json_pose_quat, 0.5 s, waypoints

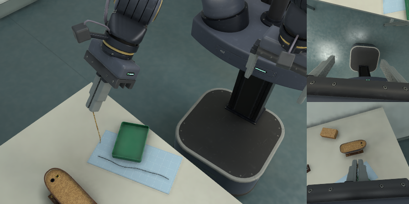R 697 -131 1090, 59 -8 -80, -25 -97 -8, 2. L 422 143 1092, 0 0 -100, 0 -100 0, 110. Camera 934 196 1598, -49 -36 -79, -60 80 1
{"right": {"position": [0.697, -0.131, 1.090], "rotation": [0.002, 0.941, -0.131, 0.312], "gripper": 0.002}, "left": {"position": [0.422, 0.143, 1.092], "rotation": [0.000, -1.000, 0.000, 0.001], "gripper": 0.110}}

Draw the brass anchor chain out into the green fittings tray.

{"right": {"position": [0.643, -0.109, 1.030], "rotation": [0.014, 0.955, -0.134, 0.262], "gripper": 0.000}, "left": {"position": [0.422, 0.142, 1.092], "rotation": [0.000, -1.000, 0.000, 0.000]}}
